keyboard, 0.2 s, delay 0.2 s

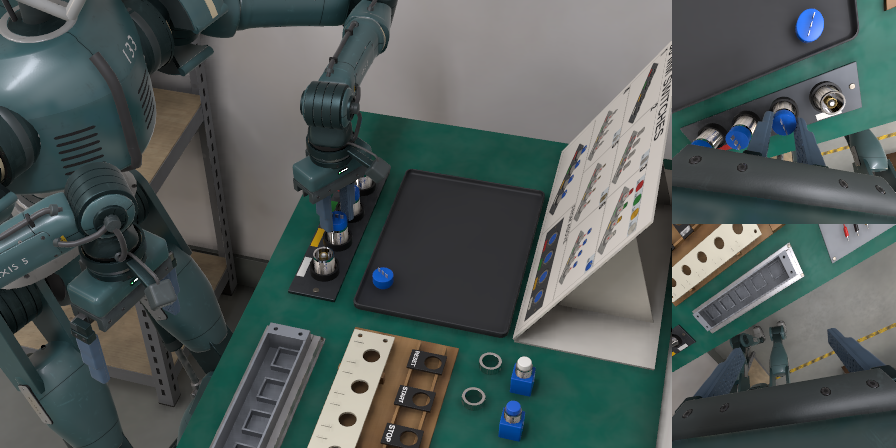R -270 954 840, 0 100 0, -57 0 -82, 110. L -49 1137 1225, 1 100 0, -78 1 -62, 28. Base. Camera 1195, -3 68 73, 100 4 0

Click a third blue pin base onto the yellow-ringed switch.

L> f5 x11
